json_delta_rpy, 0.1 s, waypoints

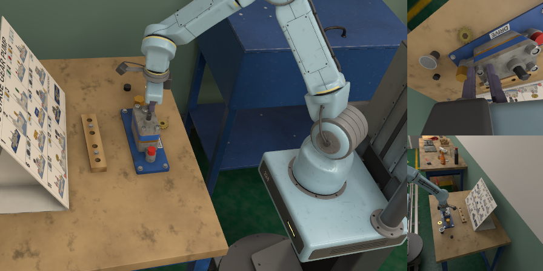R 481 -259 101, 0 2 -100, 25 97 2, 19. Camera 821 788 1071, -32 -65 -69, -94 28 17

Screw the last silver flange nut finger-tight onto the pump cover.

{"arm": {"position": {"x": 3.3, "y": -3.1, "z": -2.0}, "rotation": {"roll": -0.9, "pitch": -0.1, "yaw": 19.1}}}
